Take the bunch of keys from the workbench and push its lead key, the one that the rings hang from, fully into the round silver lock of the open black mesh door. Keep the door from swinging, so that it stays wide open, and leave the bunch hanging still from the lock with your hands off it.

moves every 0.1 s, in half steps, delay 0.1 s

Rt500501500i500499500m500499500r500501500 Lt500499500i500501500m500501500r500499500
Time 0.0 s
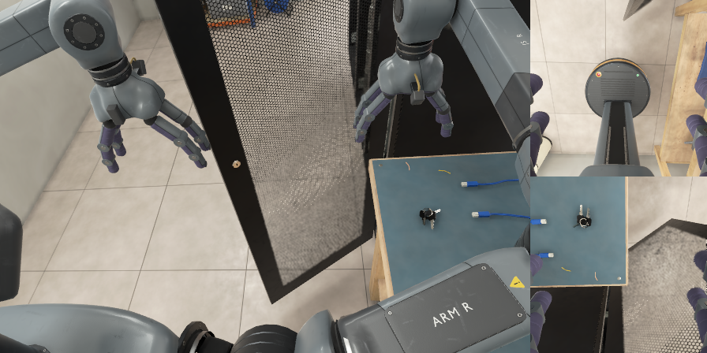C549 R550639397500600500400500507151t522413676i522587676m478587676r478413676e564592294 L429614371500600500600500493151t522588676i522412676m478412676r478588676e328568345

R502504499500492500500t500509500i500491500m500491500r500509500 L505504497501502497500t500491500i500509500m500509500r500491500
R508512498500478500500t500512500i500488500m500488500r500512500 L515508493501504494500t500488500i500512500m500512500r500488500
R511522495500462500500t500511500i500489500m500489500r500511500 L526516489503508489500t500489500i500511500m500511500r500489500
R517532494500448500500t500508499i500490499m500490499r500510499 L535522485504510483500t500492500i500511500m500511500r500489500
R519536493499440498500t500505500i500489500m500489500r500511500 L543528483505512481500t500495500i500511500m500511500r500489500
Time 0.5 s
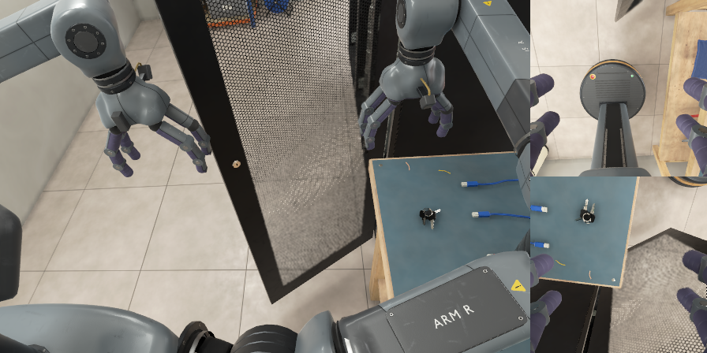C549 R552644397500600500402500480127t522427676i522573676m478573676r478427676e565594293 L434617368508600502599492488128t522574676i522427676m478427676r478573676e327570346

R519538493499436498500t500505500i500489500m500489500r500511500 L548532480505514478500t500495500i500511500m500511500r500489500
R520538495502434499500t500506500i500488500m500488500r500512500 L552534477505516478500t500494500i500511500m500511500r500489500
R522540494502434499500t500508500i500489500m500489500r500511500 L552534477505516478500t500493500i500511500m500511500r500489500e494522509
R521538492500434500500t500508500i500489500m500489500r500511500 L553534479506516475500t500492500i500511500m500511500r500489500e493522507
R521540492499434498500t500508500i500488500m500488500r500512500 L553534479506516475500t500492500i500511500m500511500r500489500
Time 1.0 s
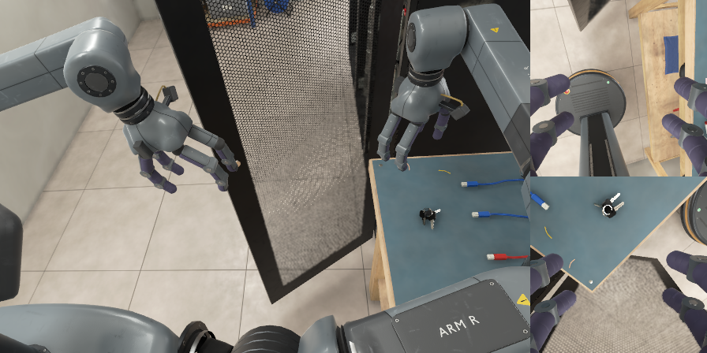C549 R558654395501600500433501426100t522437676i522556676m478556676r478444676e566600290 L449627363528596504593474473100t522564676i522444676m478444676r478556676e326576349

R521538492501434497500t500509500i500488500m500488500r500512500 L550534478506514475500t500491500i500512500m500512500r500488500
R519538493502434499500t500509500i500488500m500488500r500512500 L550536478504514476500t500491500i500512500m500512500r500488500
R520538495500434500500t500509500i500488500m500488500r500512500 L551534480506516475500t500491500i500512500m500512500r500488500
R522538494499434498500t500509500i500495500m500495500r500505500 L553534479506516475500t500491500i500512500m500512500r500488500
R522540494500434500500t500512500i500495500m500495500r500505500 L553536479506516475500t500489500i500512500m500512500r500488500
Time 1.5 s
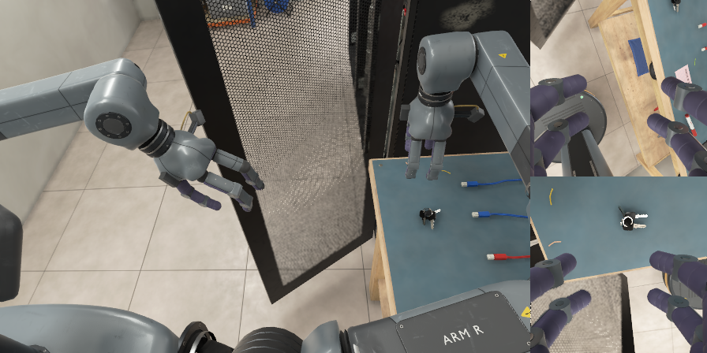C549 R564665393502600501489501401069t522451676i522539676m478539676r478461676e568604287 L465636357549587503580457458069t522550676i522461676m478461676r478539676e326585353

R519540493500434500500t500512500 L551536480506516475500t500488500i500513500m500513500r500488500
R521540492501434497500t500503500i500493499m500493499r500507499 L553536479504516476500t500488500i500506500m500506500r500494500e509532515
R521538492502434499500t500510497i500481495m500481495r500519495 L553536479505514478500t500487500i500506500m500506500r500494500e515530517
R519538493500434500500t500504499i500495499m500495499r500505499 L553536479507514477500t500487500i500504500m500504500r500495500e516540518
R517536494500434500500t500502500i500505501m500505501r500495501 L553536479506516475500t500496499i500508498m500508498r500493498e518544517
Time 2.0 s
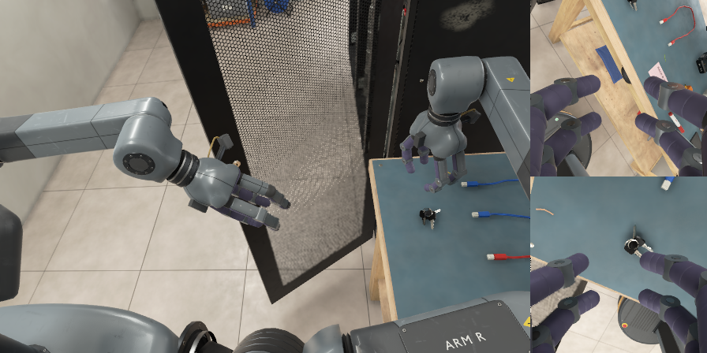C549 R569675391501600502545501411044t522464675i522527674m478527674r478473674e568607284 L478644352565576499564445447040t522532676i522473676m478473676r478528676e329592357

R516534495502434499500 L551536480506516475500t500489496i500520494m500520494r500480494e518550517
R514536496501434497500t500499501 L552536482506514475500t500496499i500505499m500505499r500495499e522552517
R513552494501440497500 L550534481505514478500t500489498i500509497m500509497r500490497
R511574495500446500500 L546532483505514481500t500502502i500489503m500489503r500510503
R510578496500456500500i500501500m500501500r500499500 L539528488504512483500
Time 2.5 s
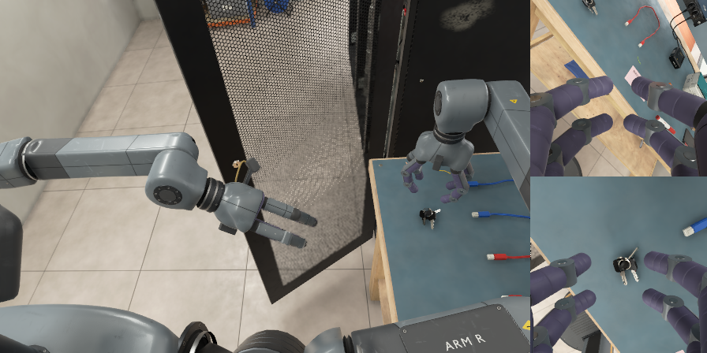C549 R574690390501600502590500456053t522463676i522536676m478536676r478464676e569610283 L494654345580560491541436435015t522520674i522485673m478485673r478515673e337608363

R504562500500466500500 L527522490503508486500r500510503
R500536500502480499500 L515512493502504492500
R497512499502492499500
hold
hold
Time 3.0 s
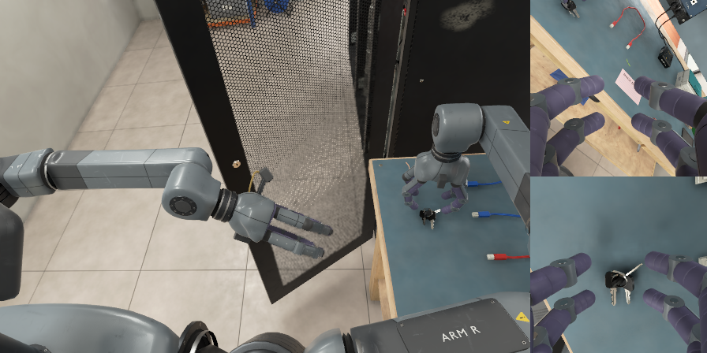C549 R574699390501600503596500472054t522464676i522536676m478536676r478464676e568611285 L499657344583555489534435432029t522524676i522476676m478476676r478524676e339613363

R500500500
R500510500
R499520498
R501528497
R501530497
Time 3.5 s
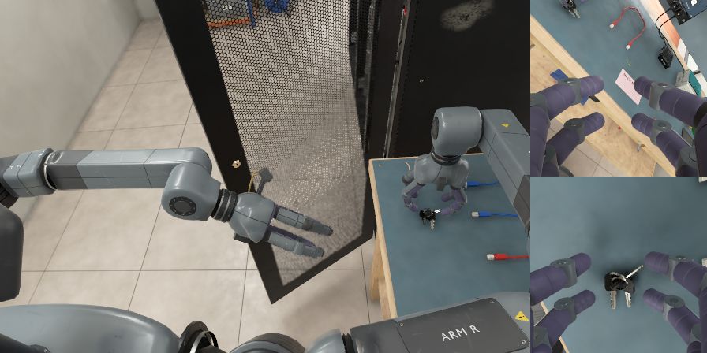C549 R574703390501600503596500472054t522464676i522536676m478536676r478464676e568611285 L499657344583555489534435433029t522524676i522476676m478476676r478524676e339613363

R500528500
R500522500
R500514500
R499506498
hold
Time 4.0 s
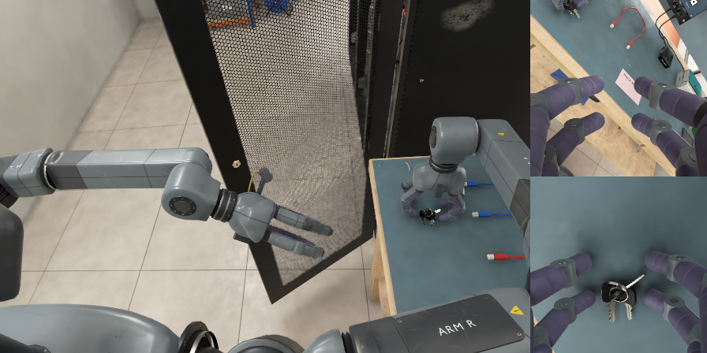C549 R574708389501600503596500472054t522464676i522536676m478537676r478464676e568612286 L499657344583555489534435432029t522524676i522476676m478476676r478524676e339613363

R502506499
hold
Rr500499501
Rt500504500i500496500m500497501r500503501
R500502500t500512500i500488500m500489500r500511500
Rt500512500r500512500
R501502497t500512500i500488500m500488500r500512500
Rt500511500i500488500m500488500r500512500
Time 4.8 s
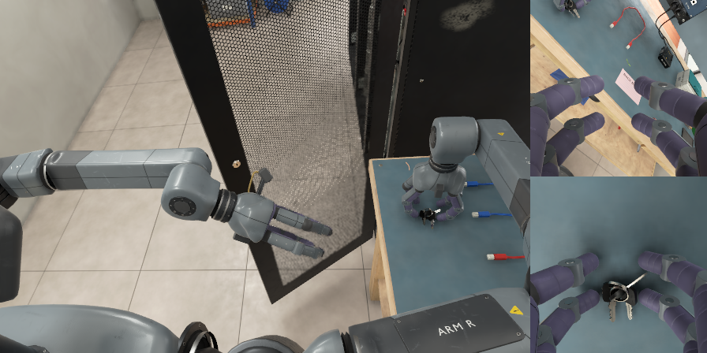C549 R574708390501600502596500472032t522475676i522526676m478528676r478472676e568612286 L499657344583555489534435433029t522524676i522476676m478476676r478524676e339613363

Rt500505500i500495500m500490500r500510500
R501502497t500504500i500495500m500495500r500505500
R500502496t500501499i500498499m500497498r500504498
Rt500504498i500493497m500492496r500508496
R500502496t500507497i500490496m500488495r500513495
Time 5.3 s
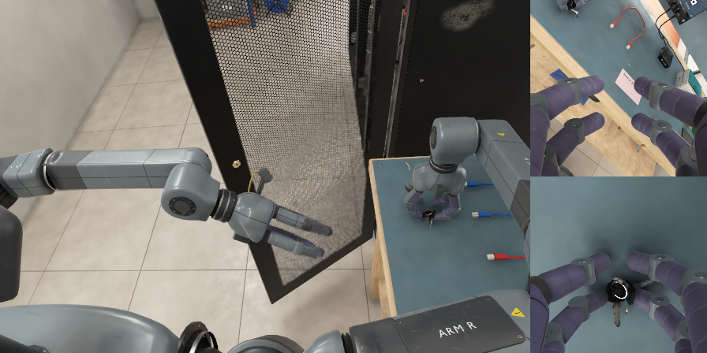C549 R574708389501600503596500472014t522483675i522517675m478521676r478479676e568612285 L499657344583555489534435433029t522524676i522476676m478476676r478524676e339613363

R499500494m500488496
R499500494
R499500494
hold
R498500497
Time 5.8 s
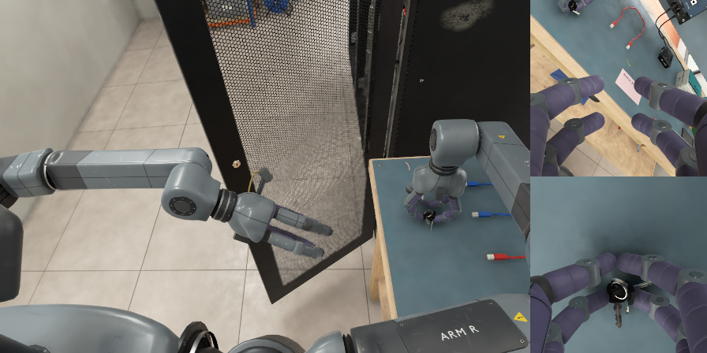C549 R574708388501600503596500472000t522490673i522508672m478521675r478480675e569612284 L499657344583555489534435433029t522524676i522476676m478476676r478524676e339613363

R498500497
hold
R499500498
hold
hold
R497500495500504500500 L507510503494498499500
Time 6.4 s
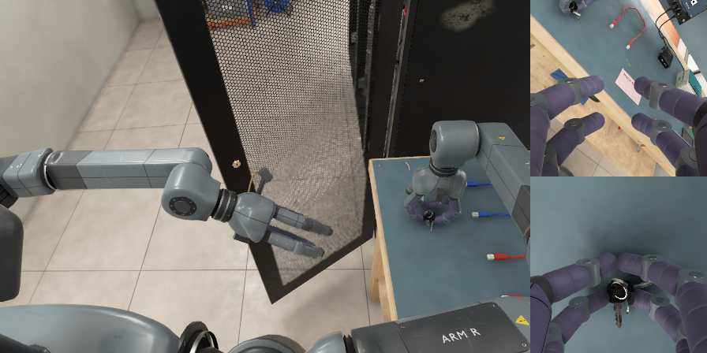C549 R574708387501600503596500472000t522490673i522508672m478521675r478480675e569612283 L499657344583555489534435433029t522524676i522476676m478476676r478524676e339613363

R494500487500510500500 L513520506490496499500
R489500479500516500500 L520532506483494499500
R486500469500520500500 L527540509478494499500
R478500464500528500500 L530548510474492500500
R475500464500536500500 L532552513471490499500
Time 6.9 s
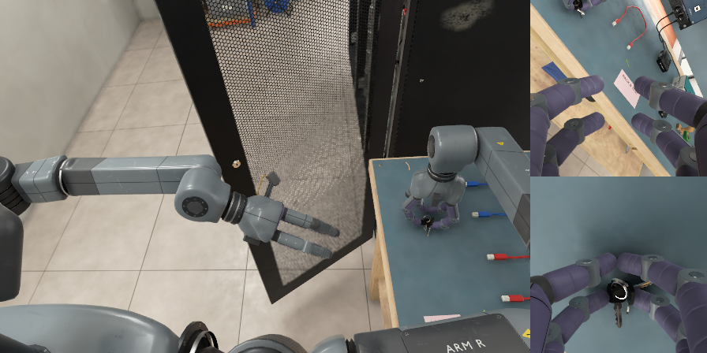C549 R571708381501600503591500459000t522490673i522508672m478521675r478480675e569614276 L504665346584552485537425444029t522524676i522476676m478476676r478524676e344624364

R472500466500538500500 L533554512469490500500
R470502467498538501500 L534554514469490500500
R469502470498540501500 L536554513471488499500
R468500471500540500500 L536556513471488499500
R466500472500538500500 L533556512469490500500
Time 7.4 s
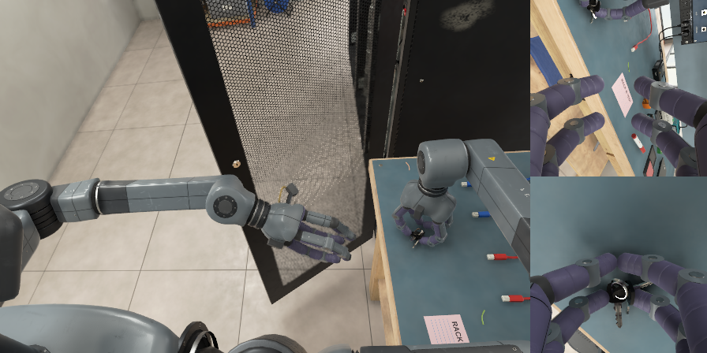C549 R563708373502600502570500429000t522490673i522508672m478521675r478480675e569617267 L514679349585547479541413472029t522524676i522476676m478476676r478524676e352642362

R464500473500538500500 L533554512469490500500
R463500474499538503500 L534554514471488499500
R461500475498538501500 L533554512471488499500
R465502477500532500500 L530550510474490500500
R467500481500524500500 L524540509478492499500
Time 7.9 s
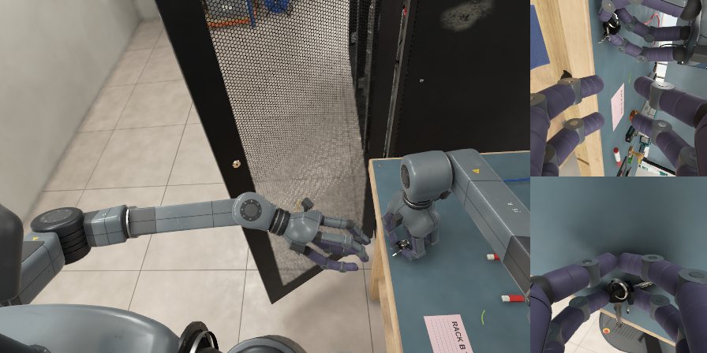C549 R554708366502600501543500410000t522490673i522508672m478521675r478480675e569619263 L522693352587541474542409499029t522524676i522476676m478476676r478524676e360657356

R474500485498516501500 L519528507485494498500
R483500492500512500500 L512522504490496499500
R491500496 L507512503496496500500
hold
hold
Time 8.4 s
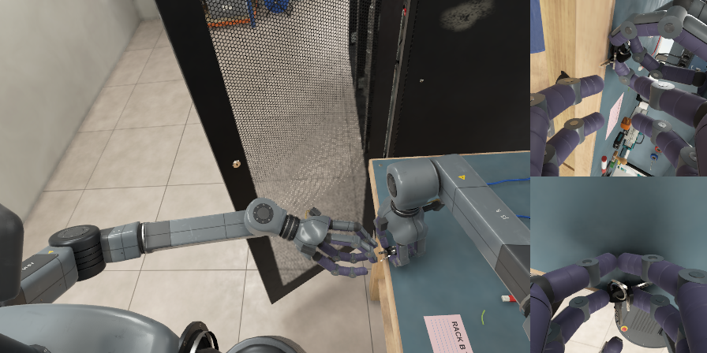C549 R548708362503600501529500404000t522490673i522508672m478520675r478480675e569619260 L527700354589537473542410513029t522524676i522476676m478476676r478524676e365665351

L500498500500500500500
L500500500t500496500i500504500m500504500r500496500
L507506500501498497500t500495500r500495500
L514514501501496494500t500495500i500505500m500505500r500495500
L522518501504496491500t500499500i500501500m500501500r500498500
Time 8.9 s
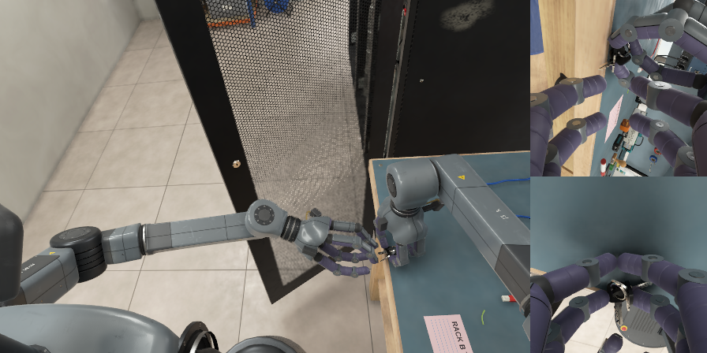C549 R548708362503600501529500404000t522490673i522508672m478520675r478480675e569619261 L528701354590536474540410513022t522520676i522479676m478479676r478521676e365665351

L524520501504496488500t500495498i500508497m500508497r500492497
L522518498504496491500t500499500i500502500m500502500r500499500
L516514499503496493500t500496499i500506498m500506498r500494498
L512510500501496494500t500493498i500510497m500510497r500490497
L507508500t500501501i500498501m500498501r500502501
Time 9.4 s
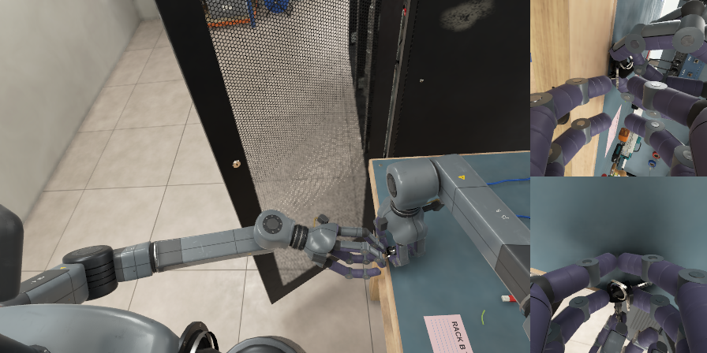C549 R548708362503600501529500404000t522490673i522508672m478520675r478480675e569619261 L534706354593529478532406512009t522515674i522487674m478487674r478513674e371675342

L504502500501498497500
Li500493503m500493503
L500500500
hold
hold
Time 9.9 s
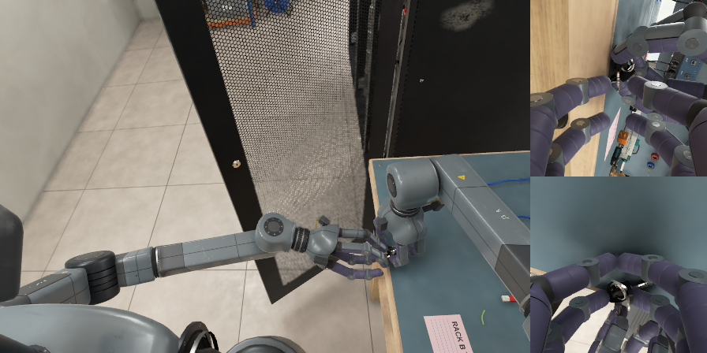C549 R548708362503600501529500404000t522490673i522508672m478520675r478480675e569619261 L535706354594528479531406512016t522518676i522483676m478482676r478518676e371676341

hold
Lt500496500i500503500m500503500r500497500
Lt500495500i500505500m500505500r500495500
Lt500495500m500505500
Lt500495500i500505500m500505500r500495500
Lt500495500i500505500m500505500r500495500
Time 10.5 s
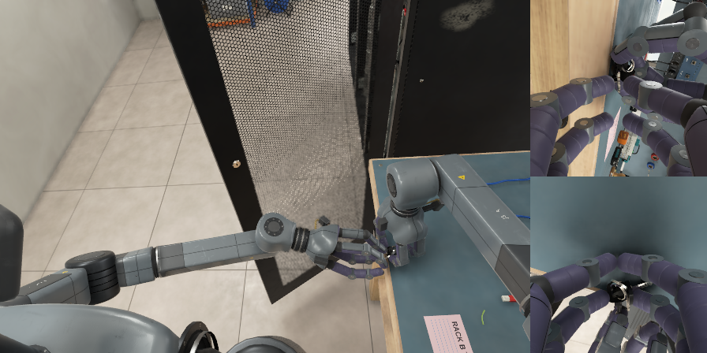C549 R548708362503600501529500404000t522490673i522508672m478520675r478480675e569619261 L535706354594528479531406512005t522512676i522487676m478487676r478513676e371676341

Lt500495500i500505500m500505500r500495500
Lt500495500i500505500m500505500r500495500
Lt500498499i500503499m500503499r500497499
Lt500494496i500510495m500509495r500492495
Lt500489494i500517491m500515492r500485492
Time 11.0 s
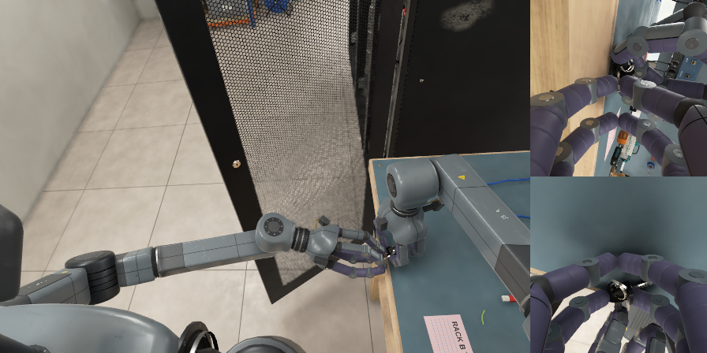C549 R548708362503600501529500404000t522490673i522508672m478520675r478480675e569619261 L535706354594528479531406512000t522509676i522490676m478492676r478508676e371676341

Lt500487494i500518491m500516492r500484492
Li500517492
Rt500496501i500504501m500493498r500506498
Rt500486503i500515503m500503500r500497500
Rt500480503i500522504m500510501r500489501
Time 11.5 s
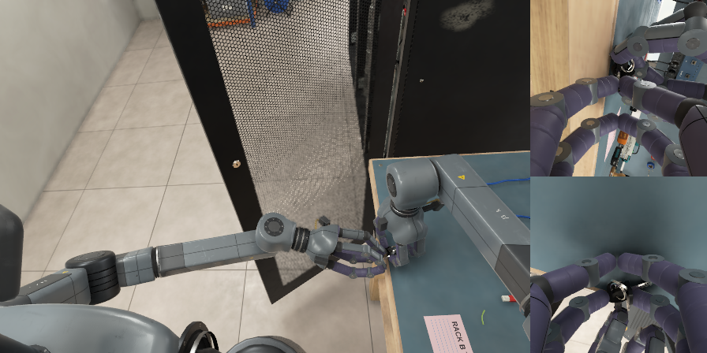C549 R548708362503600501529500404003t522488673i522510672m478520675r478480675e569619261 L535706354594528479531406512000t522507676i522492675m478493675r478507675e371676341

Rt500483502i500520503m500512501r500488501
Rm500512500r500488500
Rm500509500r500491500
Rm500507500r500495500
Rr500500501
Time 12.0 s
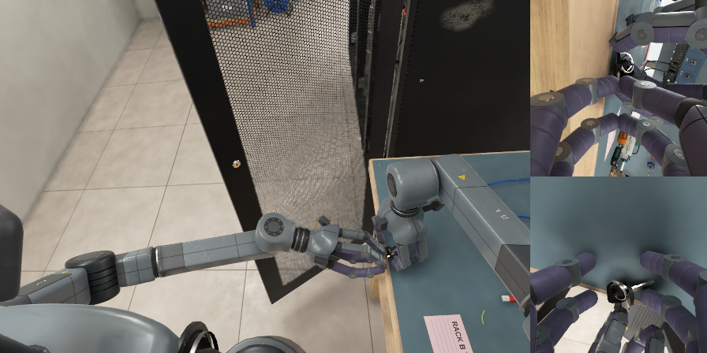C549 R548708362503600501529500404045t522468676i522532676m478534675r478465676e569619261 L535706354594528479531406512000t522507676i522492675m478493675r478507675e371676341

Rr500502500
R500498500m500501501
Rm500497501r500502500
R500498500m500496500
R499496498m500496500r500501500
R500492500
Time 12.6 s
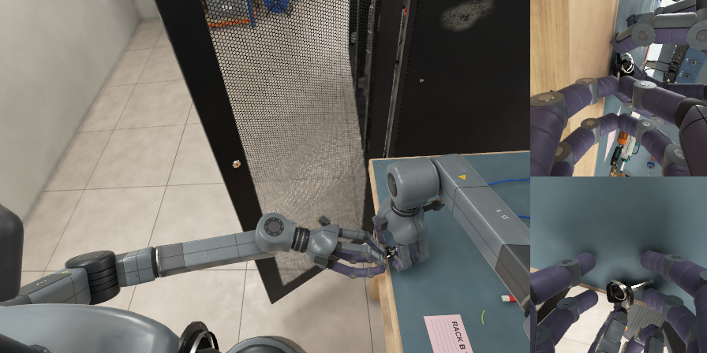C549 R548707362503600501529500404045t522468676i522532676m478534676r478467676e569619260 L535706354594528479531406512000t522507676i522492675m478493675r478507675e371676341

R503484501
R504474500
R506466499 L499492498506502501500
R509460499 L497484499510504501500
R509458499 L498474501516508499500
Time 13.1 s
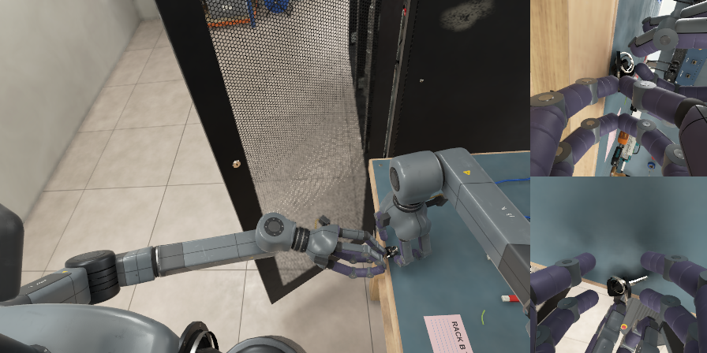C549 R549701362503600501529500404045t522468676i522532676m478532676r478467676e568619258 L535705354593529479531405509000t522507676i522492675m478493675r478507675e371674343

R511456498 L500470500522510501500
R512458497499502503500 L504464502529514501500e506456536
R517460497499504506500e499508494 L507466503536516501500e511452538
R521462496497508511500 L510468505542520503500e517454532
R523462495497514518500 L512472504546522502500e521454530
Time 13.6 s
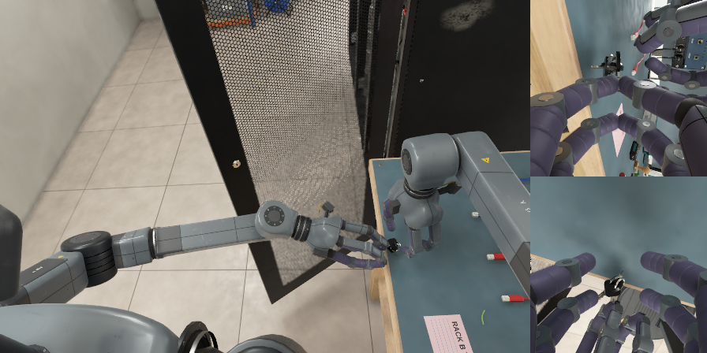C549 R553689362500600501527501404045t522468676i522532676m478532676r478468676e568621256 L536697354590536476531407480000t522507676i522492675m478493675r478507675e373664351

R526464493496516521500 L515472505548522501500e524452527
R526466493498516520500 L515476505549520503500e525452525
R526466493498516520500 L517474504547520504500e526452524
R527466490495516519500 L517474504546522502500e525450522
R528466492495514519500 L517472504548522501500e526448519
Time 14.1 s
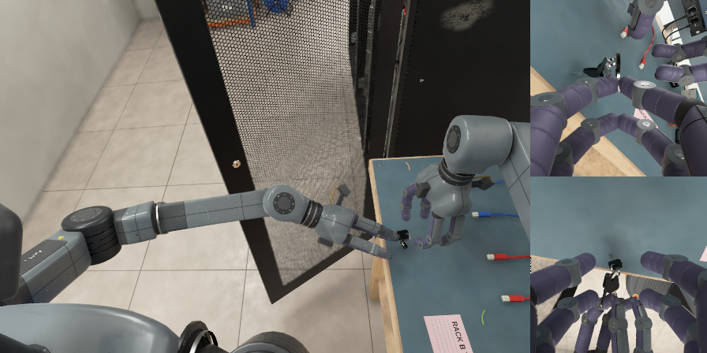C549 R560680360481598500512503401045t522468676i522532676m478532676r478468676e567622254 L540690356585548478524427436000t522507676i522492675m478493675r478507675e380651358

R529466494498514520500 L515472505548522501500
R525470491499514517500 L514474503547522504500
R521472492498514515500 L514474503547520504500
R520476495498512515500 L515474502548520501500
R517480497498510513500 L515474502548520501500
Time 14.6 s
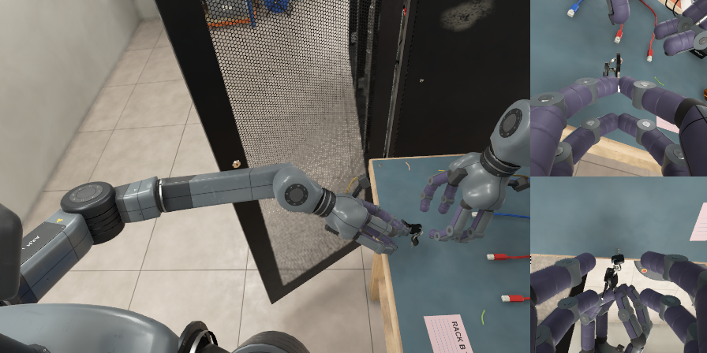C549 R566672358466594502499501400045t522468676i522532676m478532676r478468676e567622254 L544684357580558484511460409000t522507676i522492675m478493675r478507675e385640361

R512484497499508510500 L514478503542518503500
R508488498500506507500 L511480503534516502500
R505494497 L507484503526512500500
R502496499498500501500 L506488501519508500500
L503494501510504501500
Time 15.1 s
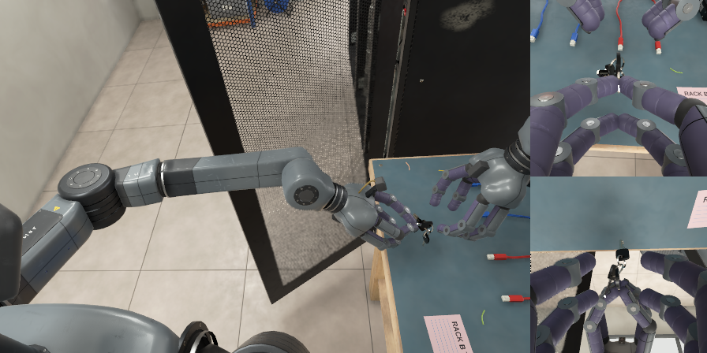C549 R569668357458591504493501400045t522468676i522532676m478532676r478468676e567622254 L547679358578563494494497400000t522507676i522492675m478493675r478507675e390628362

hold
hold
R497500499 L499498498500500500500
R497502499t500504500i500497500m500496500r500503500
R497508499t500505500i500495500m500495500r500505500
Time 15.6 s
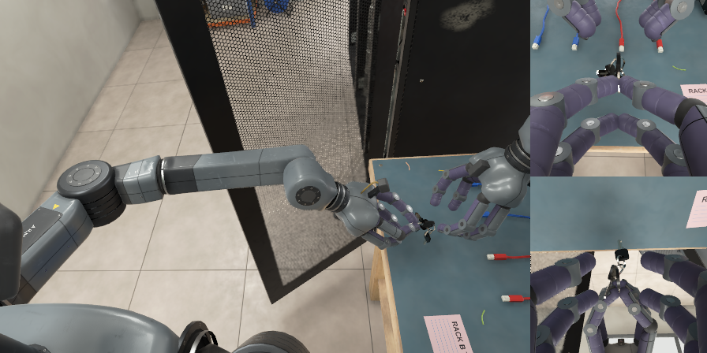C549 R569668357458591503493500400045t522468676i522532676m478532676r478468676e567621254 L548678358577563495493500400000t522507676i522492675m478493675r478507675e391627362

R496516500501498502500t500505500i500495500m500495500r500505500
R492522502t500505500i500495500m500495500r500505500
R490526504501496502500t500501500i500499500m500499500r500501500e500508504
R492522502499496503500t500505499i500492498m500492498r500508498
R494518501t500501500i500497500m500497500r500502500
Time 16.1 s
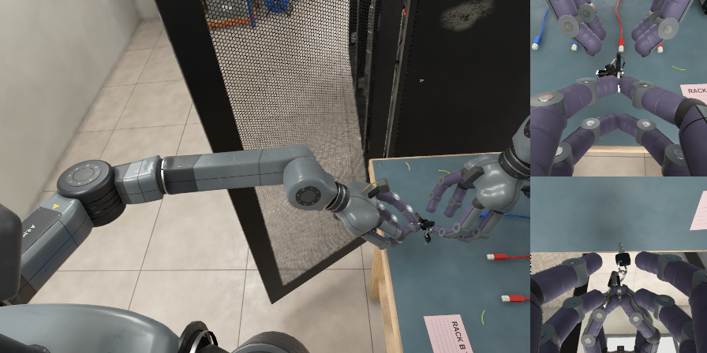C549 R567673357456590502496500400032t522475676i522526676m478526676r478474676e567622255 L548678358577563495493500400000t522507676i522492675m478493675r478507675e391628362

R496514500t500504499i500494499m500494499r500506499
R496508500501498502500t500499501i500501501m500501501r500499501
hold
hold
R500500500t500504500i500497500m500497500r500503500
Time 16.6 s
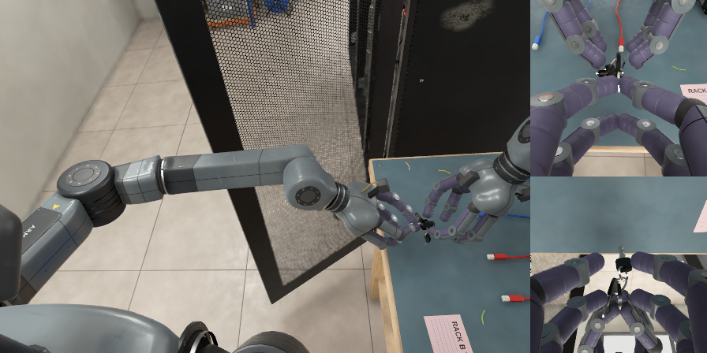C549 R566676358455589501497500400027t522476676i522523676m478523676r478477676e568622255 L548678358577563495493500400000t522507676i522492675m478493675r478507675e391628362

Rt500506500i500495500m500495500r500505500
Rt500506500m500495500
Rt500506500i500495500m500495500r500505500
Rt500506500i500495500m500495500r500505500
Rt500506500i500495500m500495500r500505500
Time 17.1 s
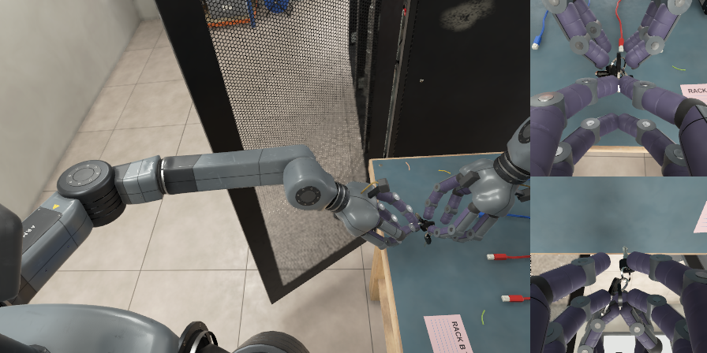C549 R566676358455589501497500400014t522484676i522517676m478517676r478482676e568622255 L548678358577563495493500400000t522507676i522492675m478493675r478507675e391628362

Rt500506500i500495500m500495500r500505500
Rt500506500i500495500m500495500r500505500
Rt500505500i500495500m500495500r500501500
Ri500495500m500500499r500500499
Rt500501499i500498500m500498499r500503499
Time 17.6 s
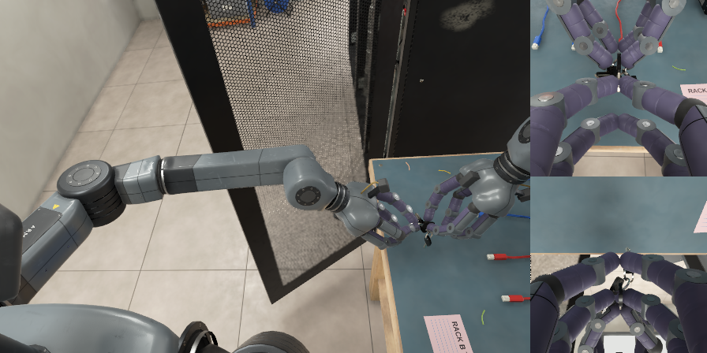C549 R566676358455589502497500400000t522493677i522510676m478512677r478485677e568622255 L548678358577563495493500400000t522507675i522492675m478493675r478507675e391628362

Rt500507496i500491495m500489495r500512495
Rt500512494i500485492m500483493r500519493
Rt500513494i500483491m500481491r500520491
Rt500505498i500493497m500492497r500511496
Rt500501499i500498499m500497499r500507497
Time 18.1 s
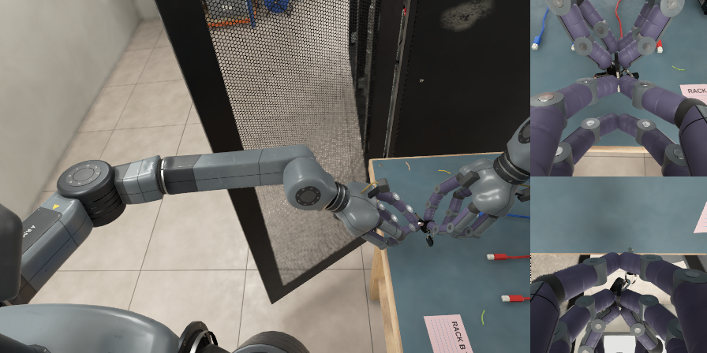C549 R566676358455589502496500400000t522495675i522508675m478509675r478486677e568622255 L548678358577563495493500400000t522507675i522492675m478493675r478507675e391628362

hold
Ri500498499m500496499
Rt500502499
hold
hold
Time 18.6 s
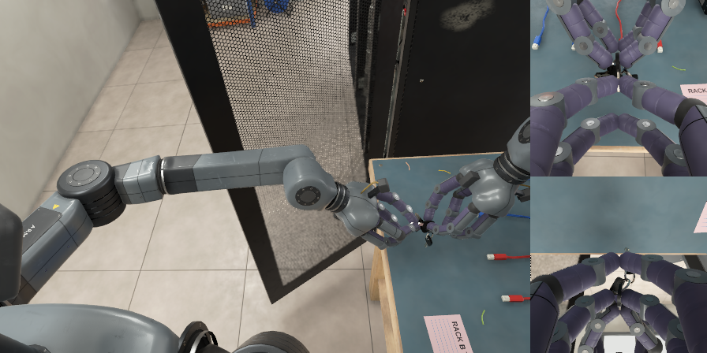C549 R566676358455589502497500400000t522493675i522510675m478510676r478485677e568622255 L548678358577563495493500400000t522507675i522492675m478493675r478507675e391628362

hold
Rt500500499i500499500m500497499r500506498
Rt500494500i500504500m500501499r500502498
Rt500490500i500507500m500505500r500499499
Rt500491501i500507501m500505500
Rm500505501r500498500
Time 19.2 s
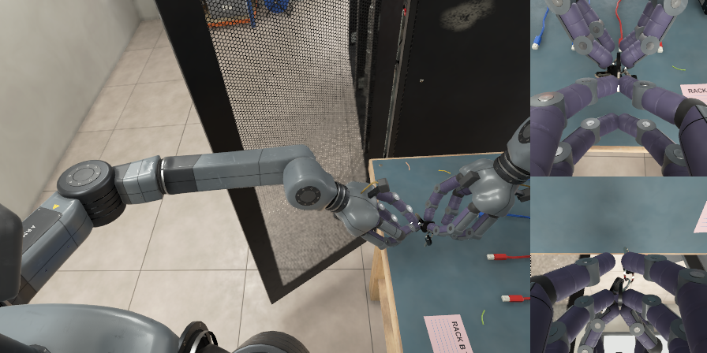C549 R566676358455589502497500400011t522484675i522515676m478514676r478485676e568622255 L548678358577563495493500400000t522507675i522492675m478493675r478507675e391628362

Rt500499500m500502500r500499500
hold
Rt500501500i500499500
R497496499
R497492499
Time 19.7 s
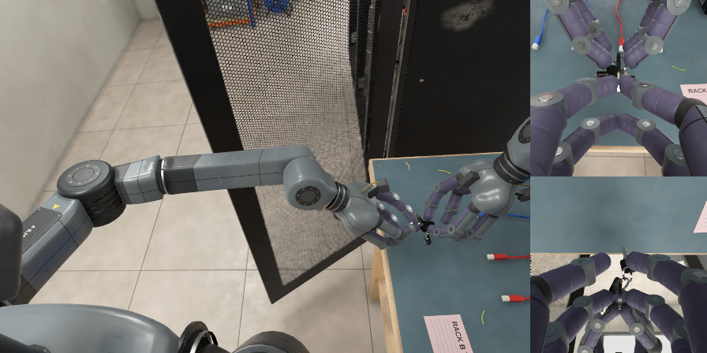C549 R566676358455589501497500400013t522484676i522516676m478516676r478484676e568622255 L548678358577563495493500400000t522507675i522492675m478493675r478507675e391628362

R497490499
R496488498
hold
R499494498
hold
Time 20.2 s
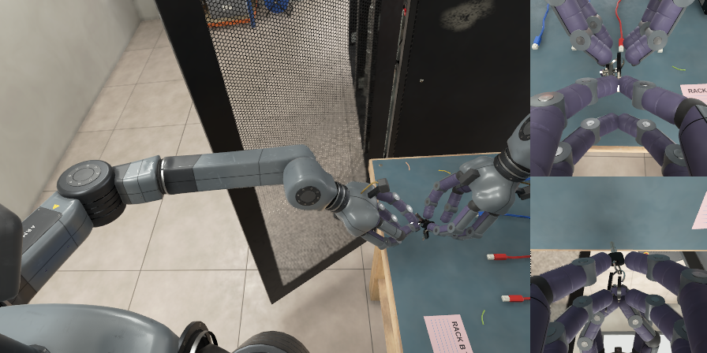C549 R566673357455589502497500400013t522484676i522516676m478516676r478484676e567622254 L548678358577563495493500400000t522507675i522492675m478493675r478507675e391628362

hold
hold
hold
hold
hold
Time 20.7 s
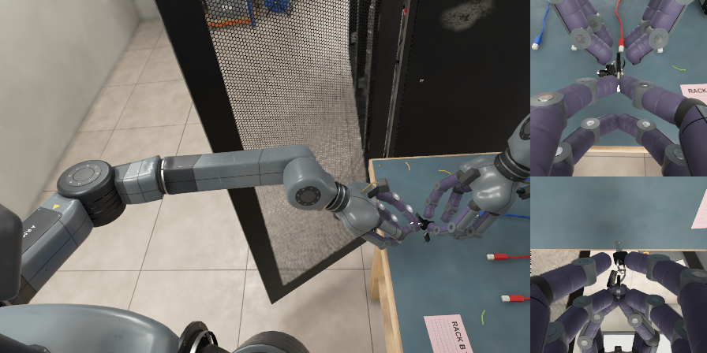C549 R566673357455589501497500400013t522484676i522516676m478516676r478484676e567622254 L548678358577563495493500400000t522507675i522492675m478493675r478507675e391628362

hold
hold
hold
hold
R499500503t500491500i500509500m500509500r500492500
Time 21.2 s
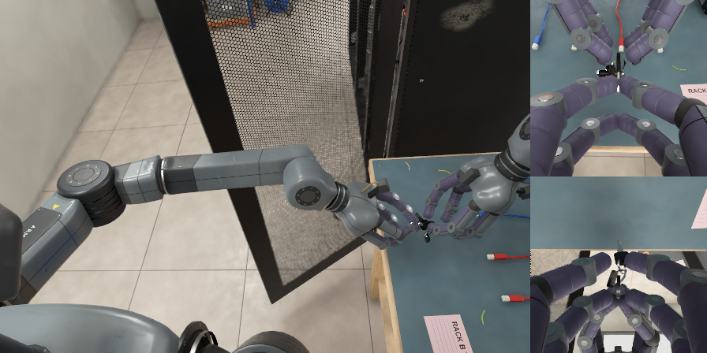C549 R566673357455589501497500400013t522484676i522516676m478516676r478484676e567622254 L548678358577563495493500400000t522507675i522492675m478493675r478507675e391628362

R499502506
R494504506t500493500
R493508507
R491510508
R491514508
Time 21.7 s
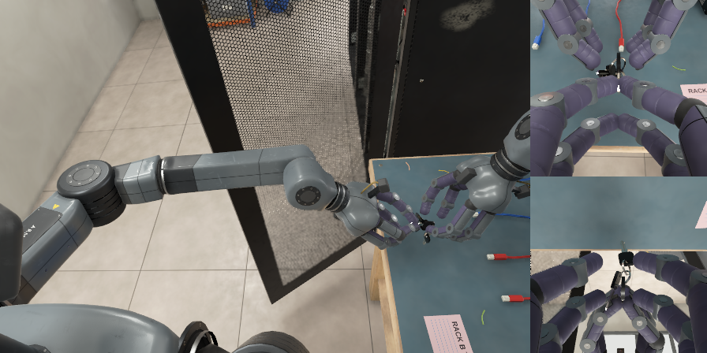C549 R565675359455589501497500400030t522475676i522525676m478525676r478476676e568622256 L548678358577563495493500400000t522507675i522492675m478493675r478507675e391628362

R493516507
R496518505
R499516503
R503514501
R507510500
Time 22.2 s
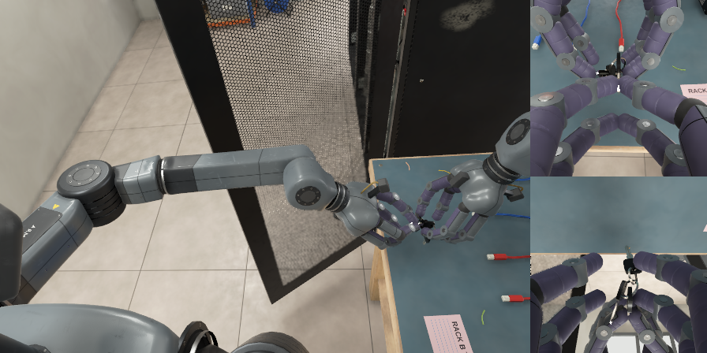C549 R564680360455589501497500400030t522475676i522525676m478525676r478476676e568621257 L548678358577563495493500400000t522507675i522492675m478493675r478507675e391628362

R511506498
R512504500
R512502500
R509500499
R506500499
